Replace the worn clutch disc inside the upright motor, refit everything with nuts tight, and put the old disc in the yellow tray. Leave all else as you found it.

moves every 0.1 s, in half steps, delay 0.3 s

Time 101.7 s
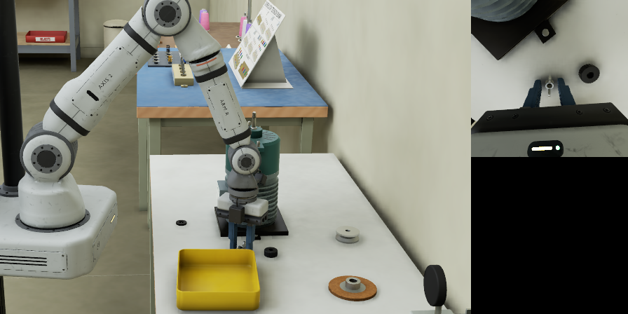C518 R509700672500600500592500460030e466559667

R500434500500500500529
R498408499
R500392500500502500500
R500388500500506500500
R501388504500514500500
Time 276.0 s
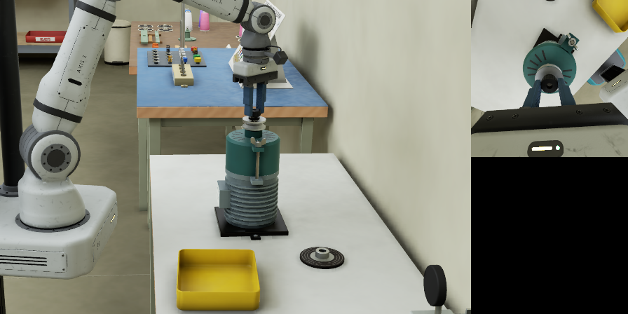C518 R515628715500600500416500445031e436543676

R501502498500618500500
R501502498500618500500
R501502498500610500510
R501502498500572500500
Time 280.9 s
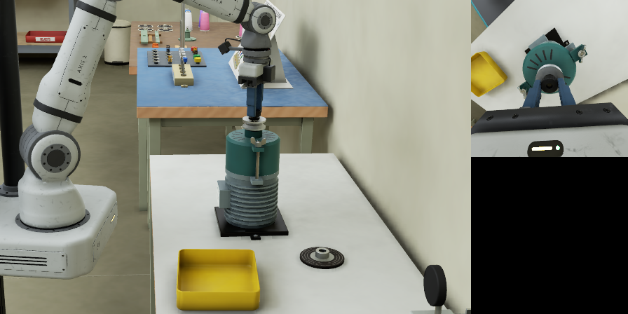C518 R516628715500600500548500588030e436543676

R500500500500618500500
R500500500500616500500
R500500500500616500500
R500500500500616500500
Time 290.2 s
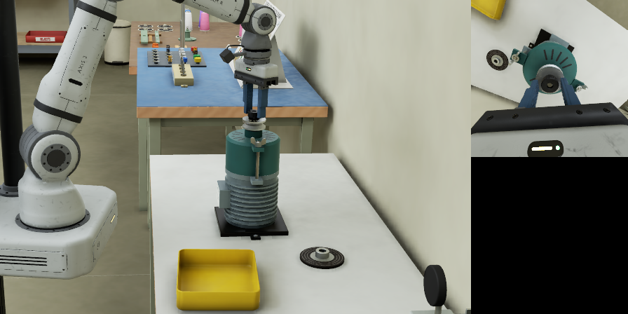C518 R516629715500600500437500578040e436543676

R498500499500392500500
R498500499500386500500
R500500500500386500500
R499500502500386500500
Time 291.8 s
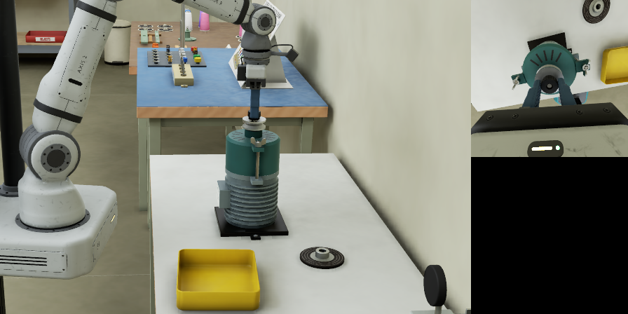C518 R516629715500600500498500400031e436543676

hold
R500500500500546500500
R500500500500590500500
R500500500500612500500
R500500500500614500500
R500500500500614500500
R500500500500614500500
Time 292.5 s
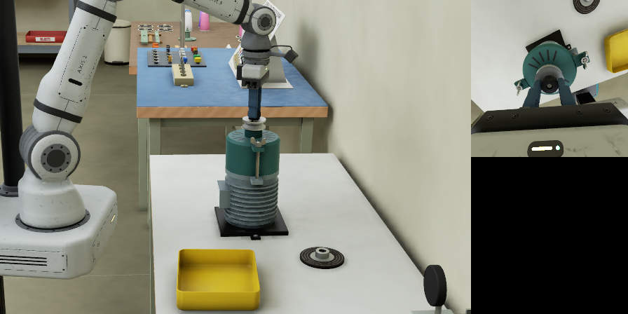C518 R516629715500600500468500405031e436543676

R500500500500614500500
R500500500502614501500
R499500502502614501500
R500500500500614500500
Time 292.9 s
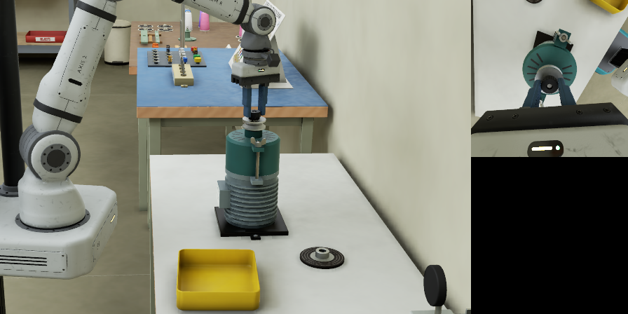C518 R516629715500600500409500458031e436543676

R502500501500616500500
R500500500500610500500
R500500500500572500500
R500500500500530500500
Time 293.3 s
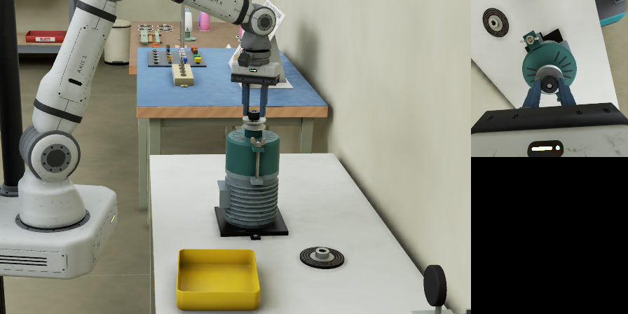C518 R516629715500600500406500535032e436543676

hold
hold
R500500500500504500515
hold
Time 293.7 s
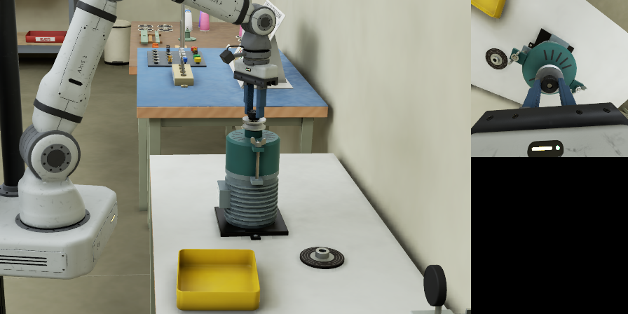C518 R516629715500600500436500576031e436543676

hold
hold
R500496500
R500476500500500500500
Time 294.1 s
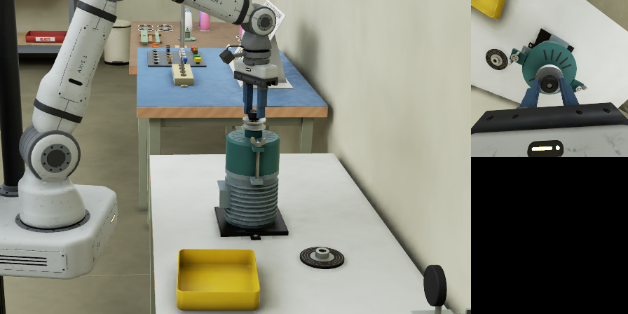C518 R516629715500600500437500577046e436543676

R504456495500496500500
R517452476500482500500
R536464454500468500500
R557484433500454500500
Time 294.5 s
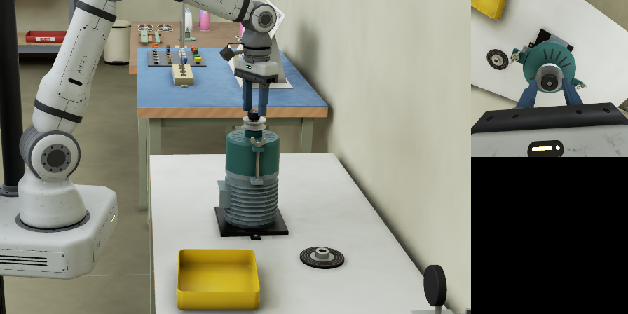C518 R516626715500600500437500577046e436543676

R567500419500440500500
R571516412500430500500
R568532413498424499500
R567546417498420499500
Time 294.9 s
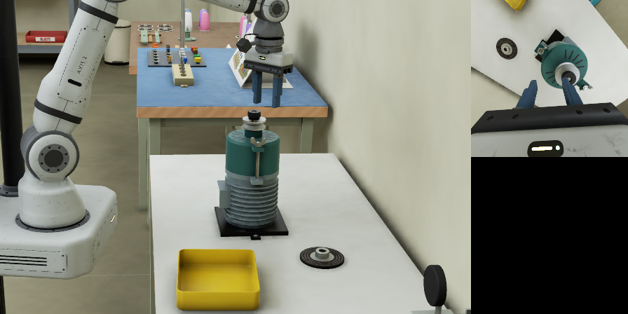C518 R526620703500600500416500554046e440544672

R564556422500416500500
R558568429501412498500
R552578436499410498500
R546586442499410498500
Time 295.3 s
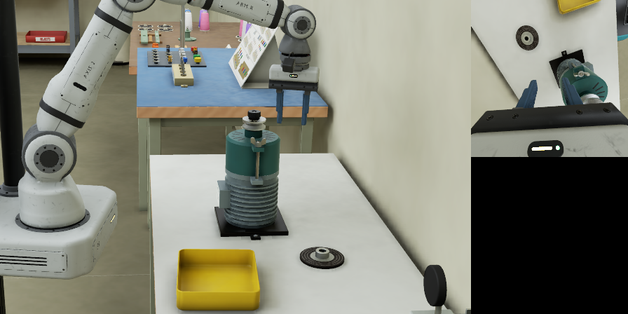C518 R539627687500600500400500508046e448548670

R542594447500412500500
R535600456500414500500
R529604465498416499500
R522608473499418498500
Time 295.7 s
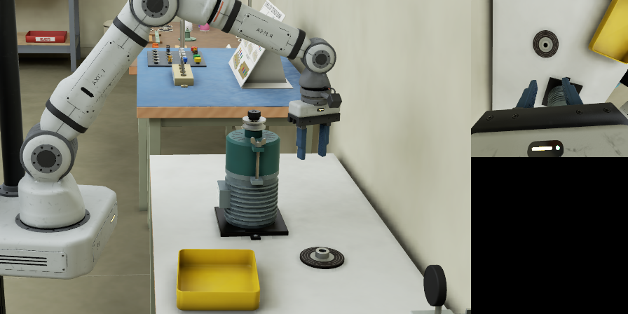C518 R549644674500600500415500447046e460554666

R517610478501422498500
R513612485500430500500
R510608488498438499500
R506592493498452499500
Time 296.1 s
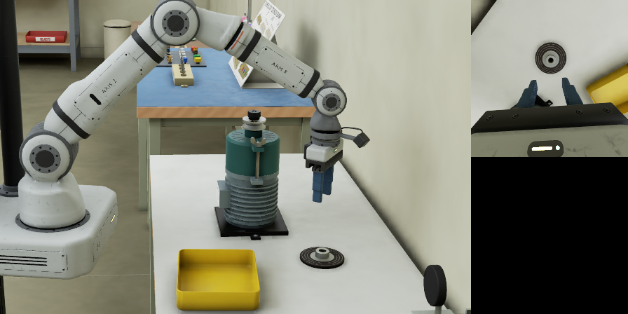C518 R555666667500600500460500408046e471563663

R501566496500468500500
R498536499501484498500
R498512501501494498500
hold
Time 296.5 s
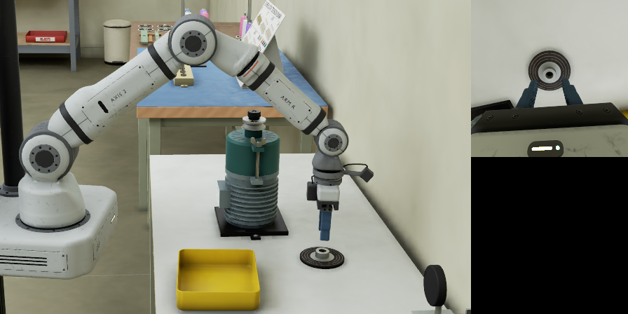C518 R557687665500600500499500400046e481573662

hold
hold
hold
R502498501
hold
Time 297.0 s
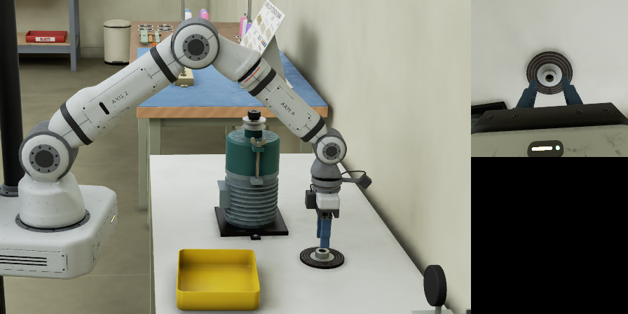C518 R556690665500600500504500400046e482575662

R500498500
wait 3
R500514500
R502526501
R502532501
R500526500
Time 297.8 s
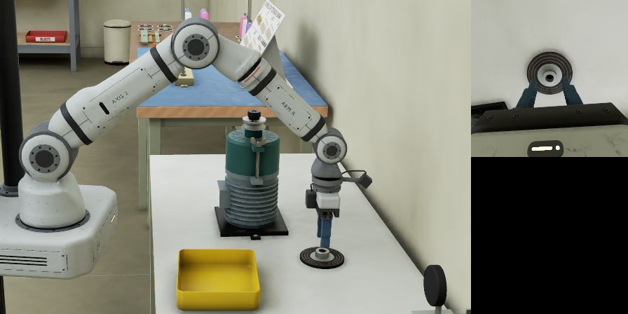C518 R557690665500600500503500400046e482575662

R498518499500502500500
R498514499500504500475
R500508500500500500500
hold
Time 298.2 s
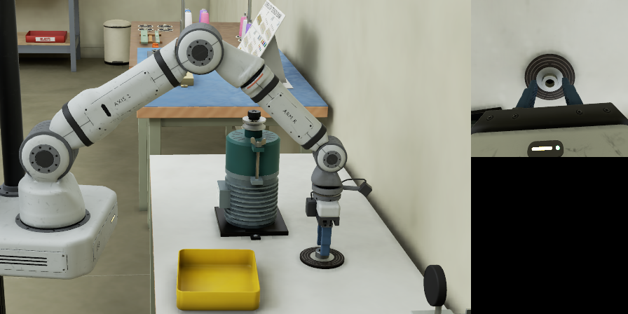C518 R557696665500600500503500400046e485579662

R500500500500498500500
hold
hold
hold
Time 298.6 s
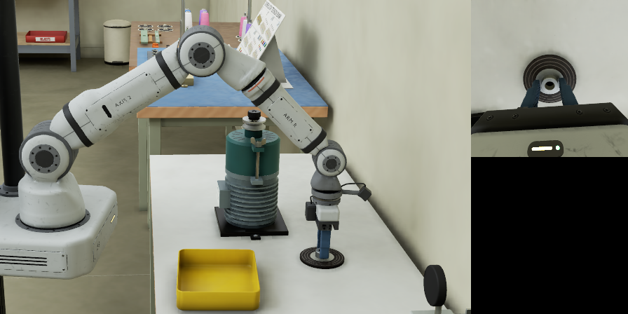C518 R557697665500600500503500400032e485579662

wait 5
R497478497
R490454493500502500500
R469434479500506500500
R443432461500512500500
R422442447500516500500
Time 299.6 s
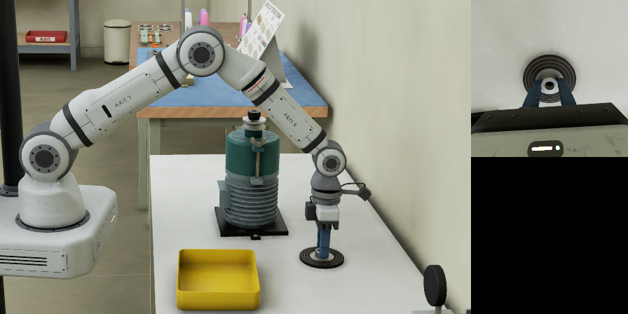C518 R556695665500600500503500400031e483576662

R411452439500518500500
R408464436499518502500
R406470436499518502500
R404478435499520502500
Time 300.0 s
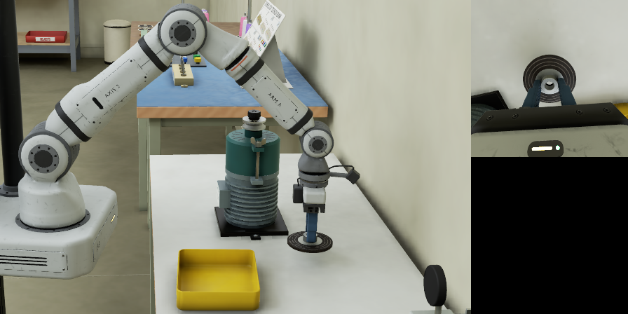C518 R544682656501600500494500400031e470562657

R404482435500520500500
R405488433500520500500
R403492433499518502500
R403500433499518502500
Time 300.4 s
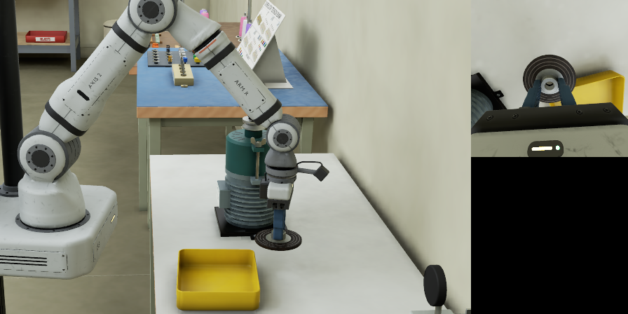C518 R527677645500600500482500402031e460554652

R408506436499516502500
R427518450499512502500
R451526467
R475520485498502499500
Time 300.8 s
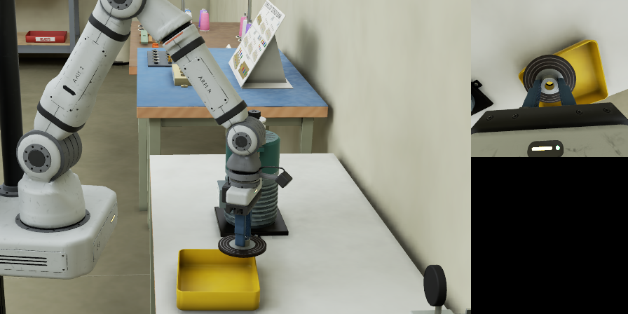C518 R504676629500600501468501405031e445546646

R491506493498502499500
hold
R502500501
hold
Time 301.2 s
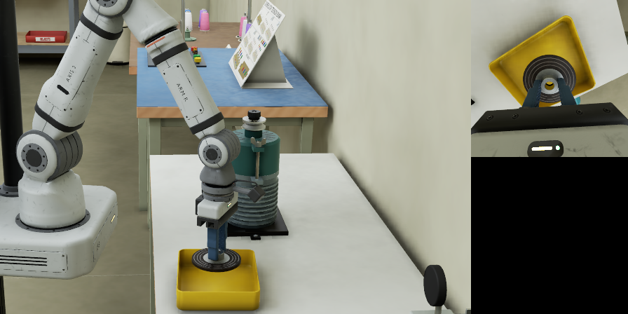C518 R496680623500600500464500407031e444546643

hold
R503512511
R505530520
R505552520
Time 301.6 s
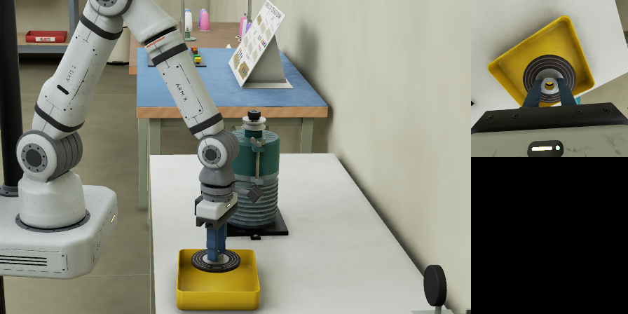C518 R496680623500600500463500407031e444546643

R504562509
R501560502
R500548500
R500530500
